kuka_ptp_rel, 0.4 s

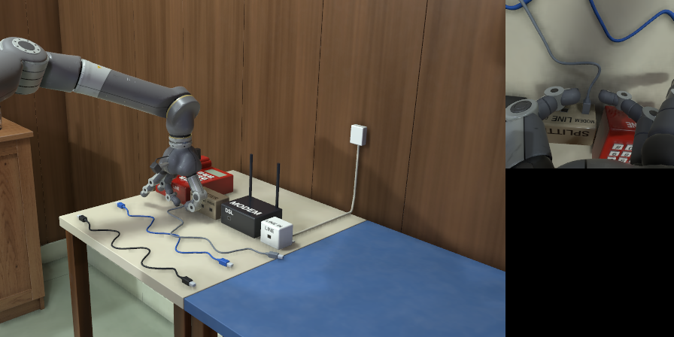R joints -37 79 -63 69 -87 -80 89, 750 82 801, 3 1 -100, 3 100 1, 27, tips 0 -26 158, 30 126 156, 0 24 160, -30 126 156. Torso joints 762. Base. Camera -274 -1014 1409, 73 61 -31, 65 -76 3

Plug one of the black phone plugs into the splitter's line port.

PTP_REL {A1 -7.13, A2 -3.54, A3 -2.98, A4 10.85, A5 1.83, A6 1.40, A7 -5.96}
GRIP(25.1)
